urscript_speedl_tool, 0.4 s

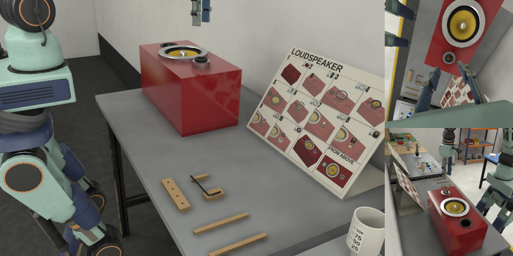R 28 193 1086, 0 100 0, 45 0 89, 54. Base. Camera 549, 0 47 88, 100 0 0

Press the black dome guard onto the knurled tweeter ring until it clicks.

halt
